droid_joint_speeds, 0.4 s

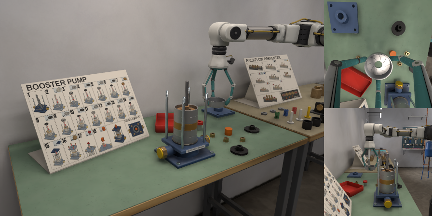R joints 96 30 -90 104 92 -91 -71, 584 -55 133, 0 0 -100, -82 57 1, 77, tips 0 -44 199, 40 23 199, -38 23 199. Torso joints 318. Camera -149 811 458, 75 -58 -31, -61 -79 1

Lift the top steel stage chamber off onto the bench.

[-0.22, 0.13, -0.15, -0.09, -0.24, 0.23, -0.21, 0.64, 0.000, 0.000, 0.000, 0.000, 0.000, 0.000, 0.000, 0.000, 0.000, -0.002]
